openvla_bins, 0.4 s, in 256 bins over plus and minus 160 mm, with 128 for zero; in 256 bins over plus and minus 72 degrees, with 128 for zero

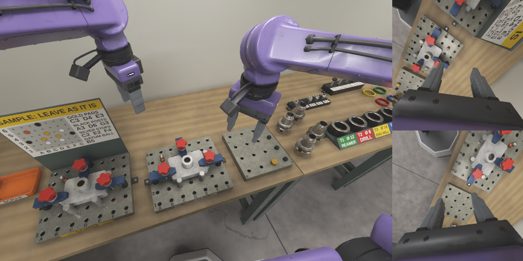R 121 -1 443, 1 66 76, -82 -43 38, 58. L -175 -79 480, 0 65 76, -67 -56 48, 58. Base. Camera 588, 0 -65 -76

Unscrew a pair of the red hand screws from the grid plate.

93 148 175 127 165 171 157 150 176 138 128 179 187 157 128 128 128
